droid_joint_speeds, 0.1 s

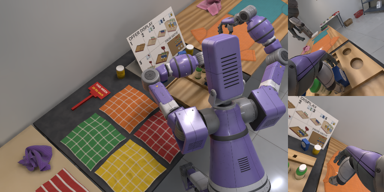R joints 133 51 -64 76 -99 85 -172, 637 -298 212, 0 0 -100, 96 27 0, 47, tips 15 16 125, 24 78 126, 6 78 125, -10 40 66. L joints 130 16 -83 109 75 -66 37, 455 -132 86, 0 0 -100, -52 86 0, 68, tips 15 -5 124, 24 -88 125, 6 -89 126, -10 -40 66. Torso joints 273. Base. Camera -501 544 1256, 62 -17 -77, -31 -95 -3

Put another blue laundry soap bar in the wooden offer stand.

[0.03, -0.01, 0.01, -0.01, 0.00, 0.02, 0.00, 0.59, -0.009, -0.053, 0.008, 0.010, 0.015, 0.008, 0.000, 0.027, 0.008, 0.000, -0.010, 0.020, 0.11, -0.01, 0.04, -0.03, 0.11, -0.03, -0.01, 0.27, 0.000, 0.000, 0.000, 0.000, 0.000, 0.000, 0.000, 0.000, 0.000, 0.000, 0.000, 0.000, -0.010, 0.000, 0.000, 0.00]
